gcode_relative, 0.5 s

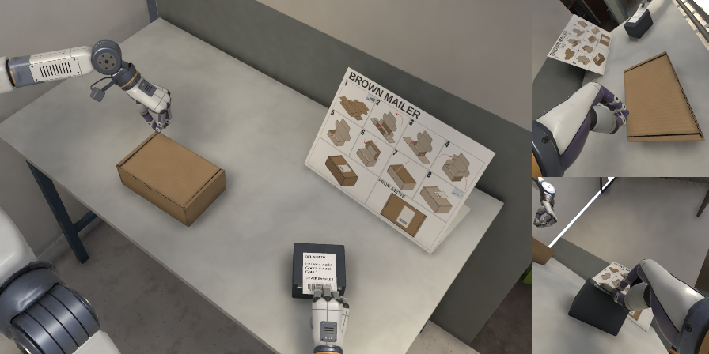R 521 -416 87, 72 52 -47, 38 27 88, 0, tips 16 41 124, 18 52 126, 6 45 63, -10 43 56, -22 42 51. L 610 170 153, 0 0 -100, -38 93 0, 0, tips 15 -42 124, 24 -50 125, 6 -50 125, -10 -41 60, -22 -40 55. Base. Camera -1 -675 1219, 48 38 -79, 63 -78 0

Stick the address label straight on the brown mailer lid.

T1 G91 G1 X-3.5 Y4.6 Z69.3 A0.1 B0.2 C-0.8 S0.2
T1 M100 (thumb) 1.3 1.2 -0.4
